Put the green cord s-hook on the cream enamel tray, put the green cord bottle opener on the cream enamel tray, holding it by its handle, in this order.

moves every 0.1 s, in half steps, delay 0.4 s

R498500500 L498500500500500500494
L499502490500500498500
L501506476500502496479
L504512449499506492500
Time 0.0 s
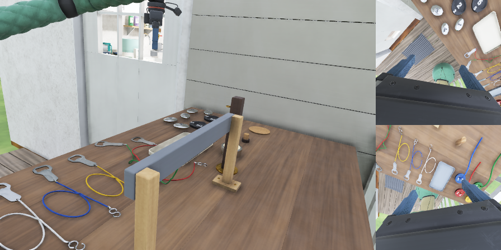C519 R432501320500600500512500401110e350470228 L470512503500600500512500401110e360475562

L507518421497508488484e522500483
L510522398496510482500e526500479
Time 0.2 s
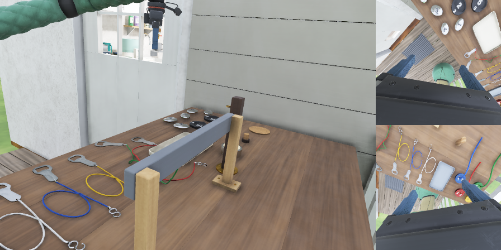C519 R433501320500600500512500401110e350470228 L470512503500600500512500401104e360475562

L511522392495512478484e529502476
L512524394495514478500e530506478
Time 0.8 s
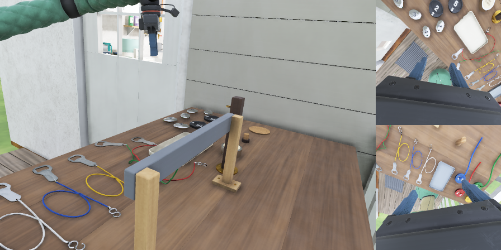C519 R433501320500600500512500401110e350470228 L473517478515599497503496400056e365475558

L513522388493518473500e538510467
L513524388493518473500e540512465
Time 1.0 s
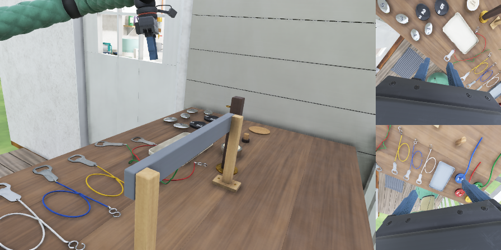C519 R432501320500600500512500401110e350470228 L474520466523597494497494400042e368475555

L513524388493518473500e542512461
L511522392493516473500e541512459
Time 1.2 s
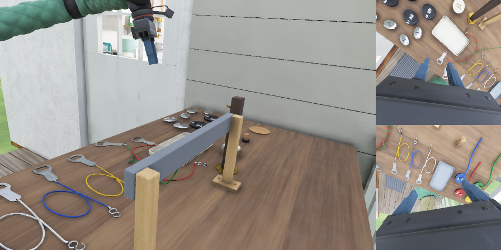C519 R432501320500600500512500401110e350470228 L476523451533594490489493401042e373476550

L511522392493516473500e543512455
L511520390492516471500e546514450
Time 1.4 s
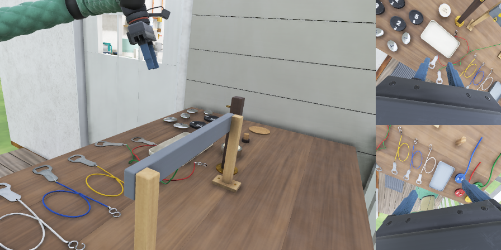C519 R432501320500600500512500401110e350470228 L478525439541590485482492402042e377476546

L511520388494516470500e548518446
L511520390495516472500e549522442
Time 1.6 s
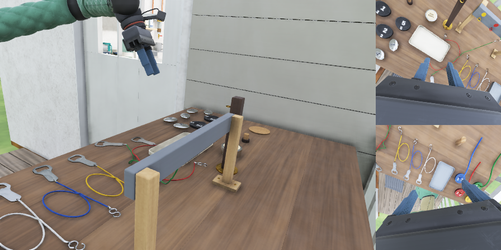C519 R432501320500600500512500401110e350470228 L479528427549585480475492403042e381477542

L511522390495516474500e549524440
L513522388493516477500e551528436
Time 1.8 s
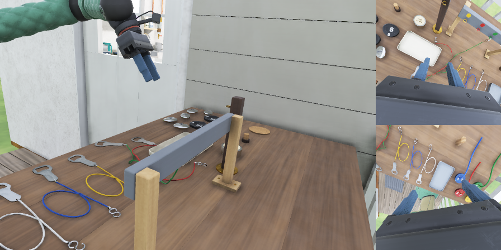C519 R432501320500600500512500401110e350470228 L480530415556579475469492405042e386478537

L514522394493514477500e551536434
L520526395495512478500e550540430
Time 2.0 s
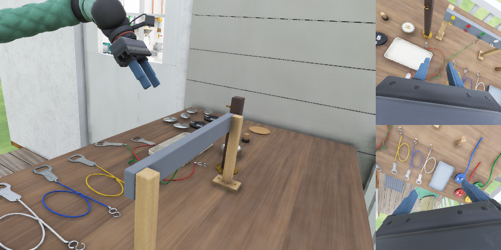C519 R432501320500600500512500401110e350470228 L482532403562573471463494407042e391480531

L526530398496512480500e550544426
L533536403496510484500e549548420
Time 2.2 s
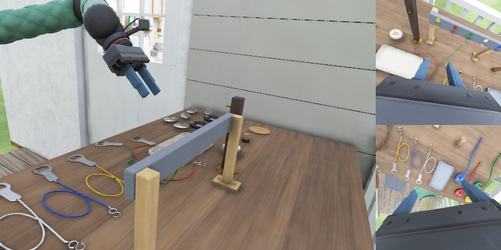C519 R432501320500600500512500401110e350470228 L483535391566567465457496410042e396482524

L543540418497504488500e543546422
L541536441
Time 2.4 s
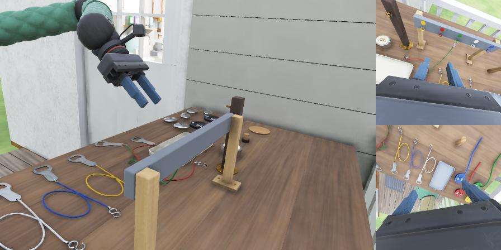C519 R432501320500600500512500401110e350470228 L485537380569561461453498412042e401485517

L532528466
L520516485
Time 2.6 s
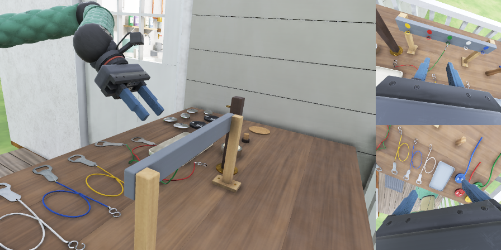C519 R432501320500600500512500401110e350470228 L487540371570558458449499414042e404488512

hold
hold
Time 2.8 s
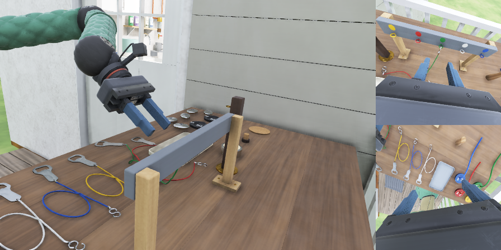C519 R433501320500600500512500401110e350469228 L493545361572555457448500414042e410494501

hold
hold
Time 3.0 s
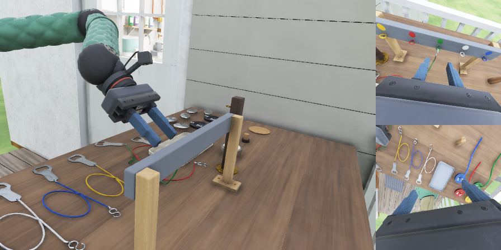C519 R433501320500600500512500401110e350469228 L495547359572555457448500414042e410495499

hold
hold
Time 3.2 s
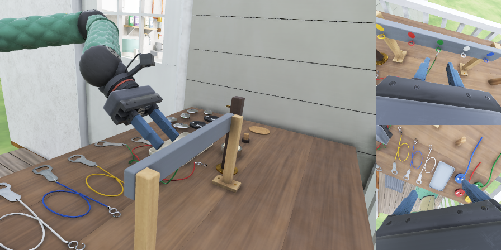C519 R432501320500600500512500401110e350469228 L496547359572555457449500414042e411496498

L497498504
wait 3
L508504499500500500489
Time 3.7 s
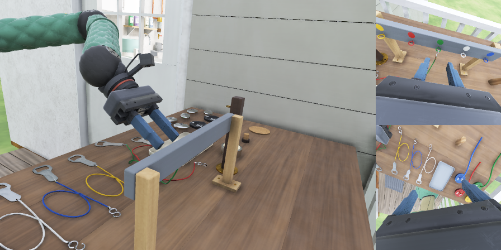C519 R432501320500600500512500401110e350469228 L496547359572555457449500414042e411496498

L518512498500500500475
L527520493
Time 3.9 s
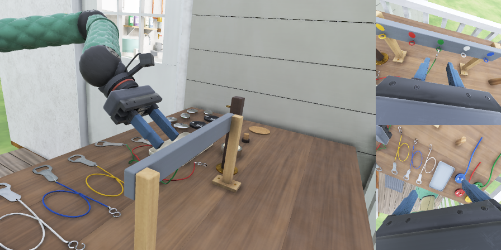C519 R432501320500600500512500401110e350469228 L496547359572555457449500414042e411496498

L531520490
L523516489e509512475
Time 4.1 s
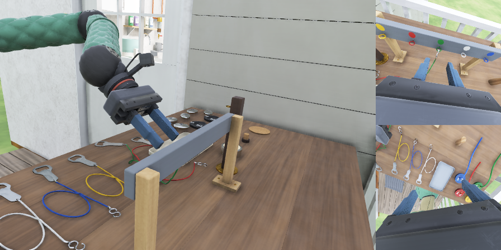C519 R432501320500600500512500401110e350469228 L496548359572555457449500414042e411496498

L515510494
L508506497
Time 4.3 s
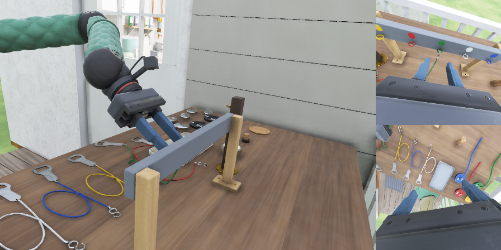C519 R432501320500600500512500401110e350469228 L500550358572555457449500414020e412498496

L506504497
L502502498
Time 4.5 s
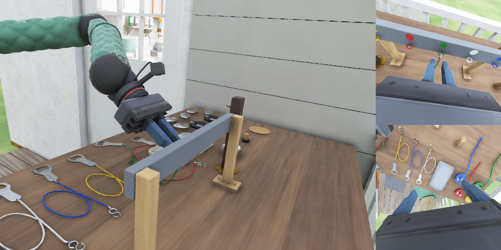C519 R433501320500600500512500401110e350469228 L503552357572555457449500414017e413500494

hold
hold
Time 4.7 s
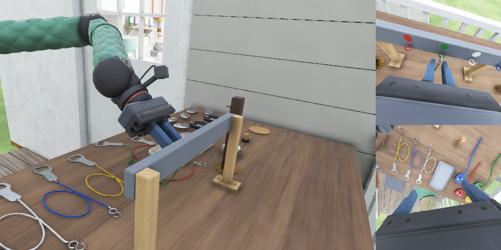C519 R432501320500600500512500401110e350469228 L504553356572555457449500414017e413500493

L498498502500500500483
hold
